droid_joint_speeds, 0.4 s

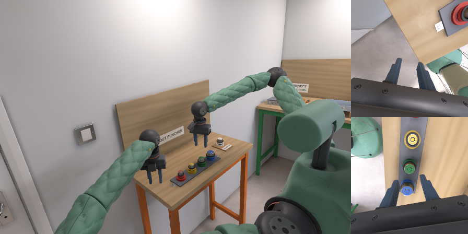R joints 134 35 -117 118 -59 75 140, 623 -75 141, 0 0 -100, 94 34 0, 46. L joints 107 61 -89 125 -74 98 -157, 598 269 107, 0 0 -100, -68 -74 0, 35. Torso joints 483. Base. Camera -60 674 673, 72 -61 -33, -67 -74 -9

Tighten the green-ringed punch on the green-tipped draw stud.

done
